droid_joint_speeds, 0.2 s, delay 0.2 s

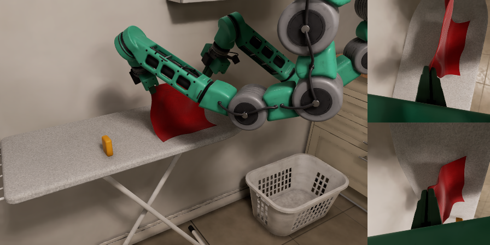R joints -42 2 32 92 119 130 92, 440 88 1035, 44 8 -89, -88 24 -41, 2. L joints 21 -17 71 61 86 -136 113, 494 284 1035, 26 -48 -84, -88 24 -42, 2. Torso joints 346. Base. Camera -310 908 1453, 64 -61 -47, -69 -72 0

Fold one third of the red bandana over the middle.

[0.26, 0.26, -0.22, -0.35, 0.47, -0.19, 0.04, 1.00, -0.17, 0.54, -0.35, -0.49, -0.33, 0.16, -0.01, 1.00, 0.000, 0.000, 0.000, 0.00]
